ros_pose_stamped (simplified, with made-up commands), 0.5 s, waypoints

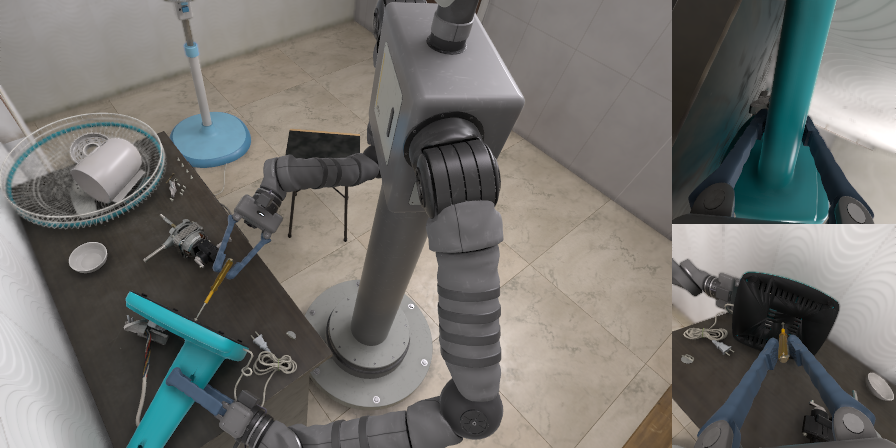R 436 180 886, 51 79 -33, 81 -31 49, 13. L 510 384 816, 83 -56 4, 14 27 95, 48. Camera 293 672 1675, -10 -61 -79, -99 8 7
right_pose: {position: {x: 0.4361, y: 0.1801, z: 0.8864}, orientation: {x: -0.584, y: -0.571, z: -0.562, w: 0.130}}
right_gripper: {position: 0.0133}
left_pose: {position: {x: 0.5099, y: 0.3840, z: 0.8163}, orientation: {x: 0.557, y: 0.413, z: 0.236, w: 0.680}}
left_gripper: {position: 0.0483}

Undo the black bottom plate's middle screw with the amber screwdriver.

right_pose: {position: {x: 0.4364, y: 0.1816, z: 0.8863}, orientation: {x: -0.582, y: -0.572, z: -0.564, w: 0.125}}
right_gripper: {position: 0.0000}
left_pose: {position: {x: 0.5087, y: 0.3840, z: 0.8144}, orientation: {x: 0.557, y: 0.414, z: 0.233, w: 0.680}}
left_gripper: {position: 0.0345}
